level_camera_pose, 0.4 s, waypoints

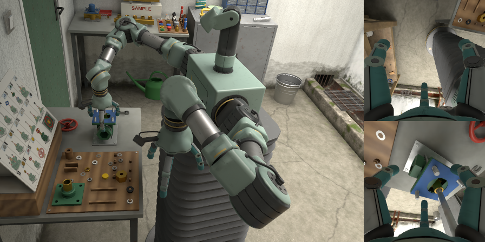R -279 856 1195, 1 99 15, -12 -15 98, 115, tips 0 -65 147, 58 33 147, -57 33 146. L 25 602 627, 0 100 0, -73 0 68, 142, tips 0 82 147, 71 -41 147, -71 -41 147. Base. Camera 967, 5 57 82, 100 -9 0
R430714549501599515488485598115t500500500i500500500m500500500 L506650407500600500427500568142t500500500i500500500m500500500 B500500500

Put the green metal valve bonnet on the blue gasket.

R431688547501599515488485598087t500508500i484491500m517491500
